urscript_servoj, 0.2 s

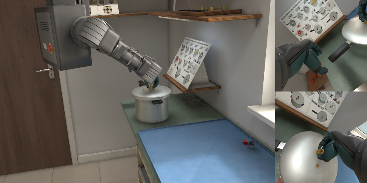R joints 51 3 -77 85 15 -106 103, 502 52 203, -1 0 -100, 83 -56 -1, 18, tips 12 30 124, 24 63 125, 6 63 124, -10 43 56. L joints 46 66 -59 99 72 -46 0, 565 324 245, 1 0 -100, -87 49 -1, 60, tips 15 -9 124, 21 -84 125, 4 -84 125, -12 -85 122. Torso joints 563. Base. Camera -391 -1280 687, 49 82 -31, 85 -53 -6
servoj([0.8932, 0.0573, -1.3427, 1.4865, 0.2608, -1.8472, 1.7999]) # right
rq_move(208) # right
set_thumb([0.012, 0.030, 0.124]) # right
set_index([0.024, 0.063, 0.125]) # right
set_middle([0.006, 0.063, 0.124]) # right
set_ring([-0.010, 0.043, 0.056]) # right
servoj([0.8049, 1.1544, -1.0236, 1.7352, 1.2536, -0.7994, 0.0000]) # left
rq_move(95) # left
set_thumb([0.015, -0.009, 0.124]) # left
set_index([0.021, -0.084, 0.125]) # left
set_middle([0.004, -0.084, 0.125]) # left
set_ring([-0.012, -0.085, 0.122]) # left
set_torso([0.563])
set_base([0.000, 0.000, 0.0000])

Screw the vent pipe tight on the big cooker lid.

servoj([0.8933, 0.0570, -1.3449, 1.4784, 0.2584, -1.8418, 1.7996]) # right
rq_move(247) # right
set_thumb([0.016, 0.037, 0.122]) # right
set_index([0.023, 0.062, 0.125]) # right
set_middle([0.006, 0.062, 0.124]) # right
rq_move(96) # left
set_index([0.021, -0.085, 0.125]) # left
set_ring([-0.012, -0.085, 0.121]) # left
set_base([0.000, 0.000, 0.0001])
